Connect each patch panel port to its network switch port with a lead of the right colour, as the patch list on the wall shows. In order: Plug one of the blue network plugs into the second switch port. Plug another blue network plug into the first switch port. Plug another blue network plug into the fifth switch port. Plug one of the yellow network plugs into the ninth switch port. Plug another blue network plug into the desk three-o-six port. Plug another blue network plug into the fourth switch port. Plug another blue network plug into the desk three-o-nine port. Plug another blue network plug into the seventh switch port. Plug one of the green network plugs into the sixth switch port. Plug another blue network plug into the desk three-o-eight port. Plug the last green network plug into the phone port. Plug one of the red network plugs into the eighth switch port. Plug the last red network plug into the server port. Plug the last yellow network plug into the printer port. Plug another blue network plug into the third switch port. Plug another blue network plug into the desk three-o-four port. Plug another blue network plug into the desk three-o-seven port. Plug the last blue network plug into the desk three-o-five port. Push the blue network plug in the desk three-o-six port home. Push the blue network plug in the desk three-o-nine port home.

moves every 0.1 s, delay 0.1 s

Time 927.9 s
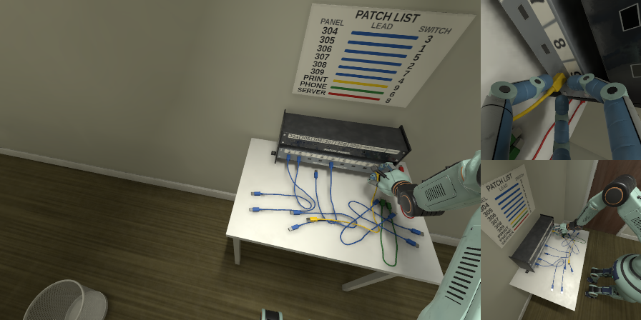C552 R630670362519559579590457511026t500478647i517510647m482512646e592554284

R485482480t500502500
R475482484499500501500t500503500
R462490494498500501500
R453499502498500501500t500501500
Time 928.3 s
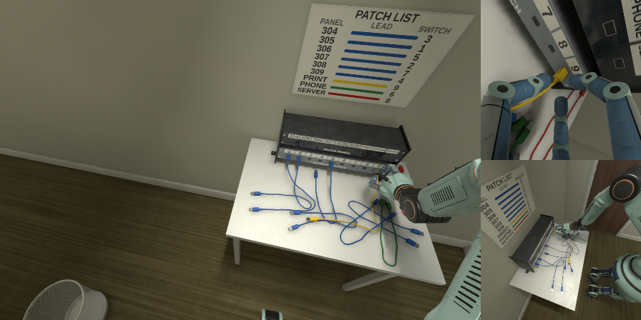C552 R622663356519559578590458511026t500479647i518510646m482511646e586545282

R450503506498500501500
R451504506498500502500
R451503506498500502500
R451504506497500501500
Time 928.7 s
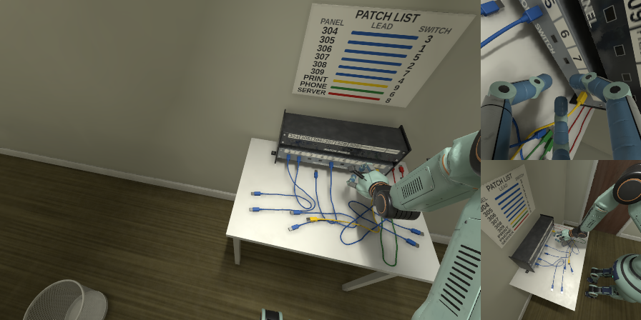C552 R601664358518562577591460512026t500479647i518510646m482511646e574542286

R451506506497500501500
R453511505498500502500
R460522504
R470530503499500501500
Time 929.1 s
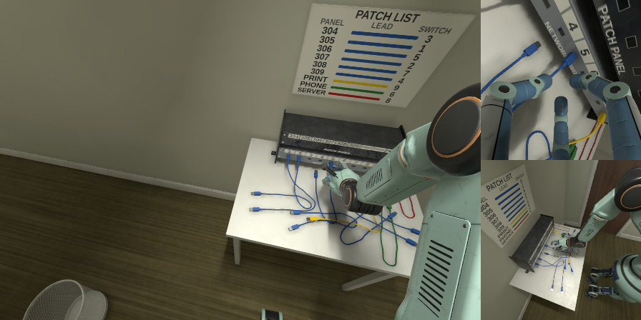C552 R580668360517565574591462513026t500479647i518510646m482511646e563545291

R484528503
R494520501
R499510500
R500503500
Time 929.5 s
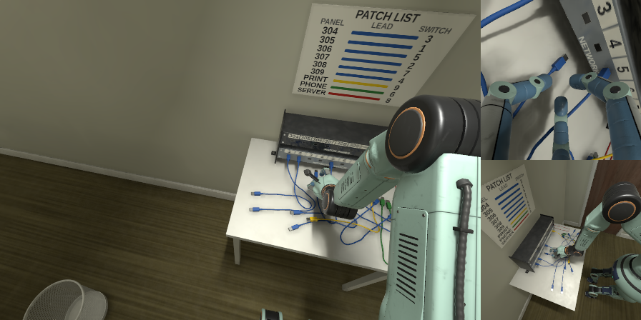C552 R574679360517565574592462513026t500479647i518510646m482511646e561552297

hold
hold
R501503508
R503507517
